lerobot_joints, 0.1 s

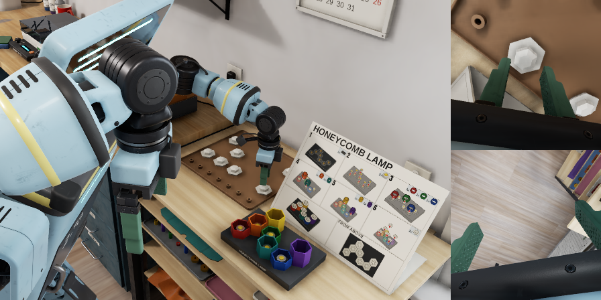R joints 11 139 53 98 -36 105 -134, 349 -254 500, 0 0 -100, 0 100 0, 110. L joints 114 67 -103 91 90 -76 16, 498 452 60, 1 -1 -100, 14 99 -1, 36. Torso joints 432. Base. Camera 509 -712 927, -10 83 -55, 99 15 4
{"right_j1.pos": 10.6, "right_j2.pos": 139.4, "right_j3.pos": 53.1, "right_j4.pos": 98.1, "right_j5.pos": -35.7, "right_j6.pos": 105.1, "right_j7.pos": -134.1, "right_grip.pos": 100, "left_j1.pos": 113.6, "left_j2.pos": 67.3, "left_j3.pos": -103.2, "left_j4.pos": 91.2, "left_j5.pos": 89.9, "left_j6.pos": -76.0, "left_j7.pos": 15.8, "left_grip.pos": 33, "t1.pos": 432.3, "forward.pos": 0.0, "left.pos": 0.0, "turn_left.pos": 0.0}

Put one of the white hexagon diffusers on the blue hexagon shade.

{"right_j1.pos": 10.6, "right_j2.pos": 139.4, "right_j3.pos": 53.1, "right_j4.pos": 98.1, "right_j5.pos": -35.7, "right_j6.pos": 105.1, "right_j7.pos": -134.1, "right_grip.pos": 100, "left_j1.pos": 111.2, "left_j2.pos": 66.3, "left_j3.pos": -103.5, "left_j4.pos": 90.2, "left_j5.pos": 89.1, "left_j6.pos": -73.7, "left_j7.pos": 16.0, "left_grip.pos": 33, "t1.pos": 432.3, "forward.pos": 0.0, "left.pos": 0.0, "turn_left.pos": 0.0}
